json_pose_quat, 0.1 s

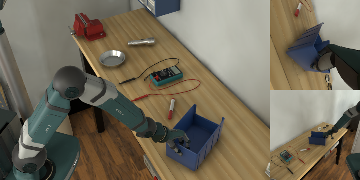R 527 303 86, 39 -18 -90, 46 89 3, 0, tips 14 42 124, 21 54 125, 3 57 123. Camera 672 -516 1196, -27 68 -68, 94 33 -5
{"arm": {"position": [0.527, 0.303, 0.086], "rotation": [0.217, 0.233, 0.947, -0.039], "gripper": 0.000, "thumb": [0.014, 0.042, 0.124], "index": [0.021, 0.054, 0.125], "middle": [0.003, 0.057, 0.123]}}

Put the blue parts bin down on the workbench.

{"arm": {"position": [0.527, 0.302, 0.100], "rotation": [0.216, 0.233, 0.947, -0.039], "gripper": 0.006, "thumb": [0.014, 0.038, 0.123], "index": [0.021, 0.059, 0.125], "middle": [0.003, 0.062, 0.123]}}
